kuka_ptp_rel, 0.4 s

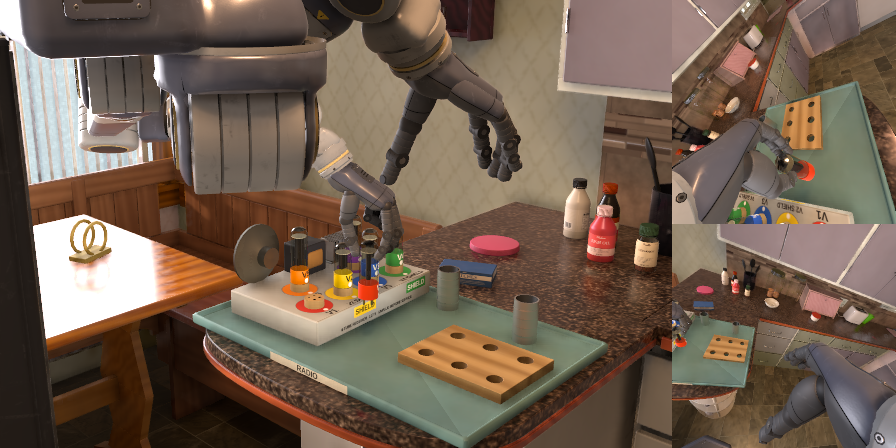R joints -74 94 45 139 -86 -109 -51, 324 -124 413, 2 26 -96, 100 -4 2, 96, tips 15 -12 123, 21 106 124, 4 106 125, -13 107 122, -28 104 102. L joints 79 68 -94 102 79 -55 -20, 460 270 182, 0 1 -100, -77 64 0, 23, tips 15 -27 124, 24 -64 126, 7 -65 125, -10 -43 56, -22 -41 51. Torso joints 780. Base. Camera -134 -797 603, 43 85 -30, 89 -45 0

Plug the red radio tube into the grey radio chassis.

R: PTP_REL {A1 0.07, A2 0.03, A3 0.08, A4 0.05, A5 0.04, A6 0.01, A7 -0.12}
L: PTP_REL {A1 3.11, A2 0.96, A3 5.08, A4 -15.10, A5 22.37, A6 -19.76, A7 -47.86}
L: GRIP(8.1)
